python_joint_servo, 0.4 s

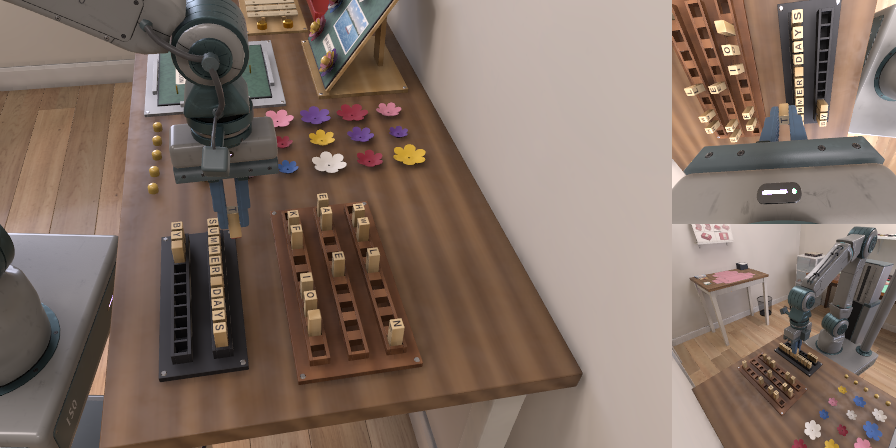R joints 8 -6 18 124 2 61 -92, 381 64 109, 1 0 -100, -98 -19 -1, 13. Torso joints 315. Camera 495 -490 611, 1 73 -68, 100 1 3
arm.servo_j([0.137, -0.106, 0.312, 2.172, 0.032, 1.058, -1.604])
arm.gripper.move(0.013)
torso.move(0.315)

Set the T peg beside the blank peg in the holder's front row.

arm.servo_j([0.165, -0.287, 0.308, 2.367, 0.094, 1.045, -1.679])
arm.gripper.move(0.000)
